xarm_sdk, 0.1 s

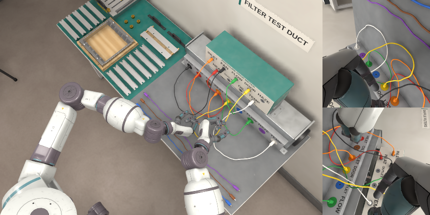R 931 -144 251, 81 -35 -47, 41 91 2, 10, tips 21 37 153, 23 80 155, 9 54 93. L 885 34 152, 83 39 -40, -28 91 32, 10, tips 21 -36 153, 23 -79 155, 9 -54 93. Base. Camera 546 -370 1479, 18 37 -91, 75 -65 -12
right.set_servo_cartesian([930.8, -143.7, 250.7, 177.1, 61.6, 153.5])
right.set_gripper_position(72)
right.move_thumb(21.3, 36.5, 152.8)
right.move_index(23.4, 79.7, 154.9)
right.move_middle(8.6, 54.2, 92.6)
left.set_servo_cartesian([885.0, 33.6, 152.1, 141.9, 59.2, 163.0])
left.set_gripper_position(71)
left.move_thumb(21.4, -36.3, 152.9)
left.move_index(23.2, -79.5, 154.9)
left.move_middle(8.9, -53.9, 92.9)
base.move(0.0, 0.0, 0.0)

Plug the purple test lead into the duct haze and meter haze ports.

right.set_servo_cartesian([915.0, -167.7, 229.7, 177.1, 61.6, 144.5])
right.set_gripper_position(70)
right.move_thumb(21.2, 36.6, 152.8)
right.move_index(22.8, 79.9, 155.0)
right.move_middle(8.5, 54.5, 92.5)
left.set_servo_cartesian([874.8, 71.0, 142.3, 145.6, 61.9, 175.6])
left.set_gripper_position(72)
left.move_thumb(21.3, -36.2, 152.9)
left.move_index(22.4, -79.8, 154.5)
left.move_middle(8.9, -53.9, 93.1)
base.move(0.2, 0.0, 0.0)
